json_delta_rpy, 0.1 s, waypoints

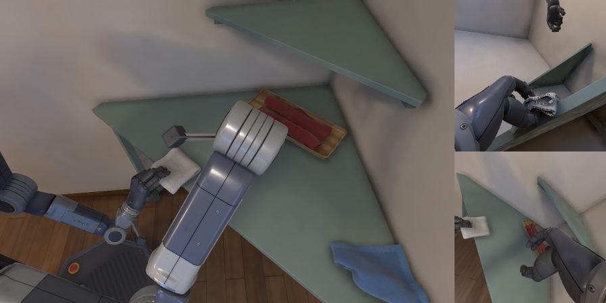R 575 -221 323, 3 4 -100, 58 81 5, 42, tips 15 18 124, 24 75 126, 7 76 125, -10 40 66, -22 39 59. L 446 19 20, 98 20 -8, -8 -2 -100, 29, tips 15 -23 124, 24 -67 125, 6 -66 125, -10 -40 66, -21 -39 60. Base. Camera 393 -495 776, 28 52 -81, 84 -54 -5

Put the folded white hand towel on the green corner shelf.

{"right": {"position": {"x": -0.2, "y": -0.1, "z": -0.9}, "thumb": {"thumb_x": 0.1, "thumb_y": -0.6, "thumb_z": 0.2}, "index": {"index_x": 0.0, "index_y": 0.9, "index_z": -0.2}, "middle": {"middle_x": -0.1, "middle_y": 0.4, "middle_z": 0.5}, "ring": {"ring_x": -0.1, "ring_y": 0.4, "ring_z": -0.2}, "little": {"little_x": 0.3, "little_y": 0.0, "little_z": 0.2}}, "left": {"position": {"x": 0.0, "y": -0.4, "z": -0.2}, "rotation": {"roll": 0.1, "pitch": 0.4, "yaw": 0.5}, "grip": 0.25, "thumb": {"thumb_x": 0.0, "thumb_y": -3.4, "thumb_z": 0.0}, "index": {"index_x": 0.0, "index_y": 2.8, "index_z": 0.0}, "middle": {"middle_x": 0.0, "middle_y": 3.5, "middle_z": 0.0}, "ring": {"ring_x": -0.1, "ring_y": -0.1, "ring_z": -0.5}, "little": {"little_x": -0.2, "little_y": -0.4, "little_z": -0.4}}, "base": {"forward": 0.1, "left": -0.1, "turn_left": 0.0}}
